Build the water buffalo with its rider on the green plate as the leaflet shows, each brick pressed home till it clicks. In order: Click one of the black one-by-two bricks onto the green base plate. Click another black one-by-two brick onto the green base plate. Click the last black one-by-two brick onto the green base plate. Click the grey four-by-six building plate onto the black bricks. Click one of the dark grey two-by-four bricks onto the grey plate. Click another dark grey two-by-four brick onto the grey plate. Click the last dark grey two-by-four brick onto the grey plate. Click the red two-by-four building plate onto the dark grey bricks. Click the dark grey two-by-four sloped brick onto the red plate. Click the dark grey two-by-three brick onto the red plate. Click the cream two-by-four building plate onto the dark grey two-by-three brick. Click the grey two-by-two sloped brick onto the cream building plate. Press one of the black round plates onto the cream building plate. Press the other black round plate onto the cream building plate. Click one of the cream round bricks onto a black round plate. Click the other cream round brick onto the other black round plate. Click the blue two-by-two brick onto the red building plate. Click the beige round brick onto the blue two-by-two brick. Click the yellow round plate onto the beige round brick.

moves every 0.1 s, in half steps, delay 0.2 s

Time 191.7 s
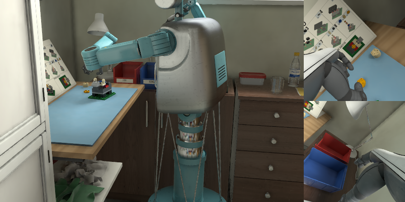C517 R533563835500600500410500544096t515488623i521606624m504606625e592576824 L416613748501600499598499481022t517479606i517427608m506456574e434572671

L447560582502484503500
L466552551502490503500
L482538528502494503500e523502538
L492524510e507494515
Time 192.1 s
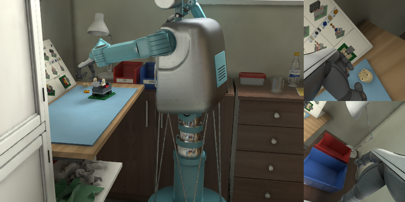C517 R533563836500600500410500544096t515488623i521606624m504606625e592576824 L405624765501600499600499492022t517479606i517427608m506456574e444573691

L498512504e500494504
L498504501
hold
hold
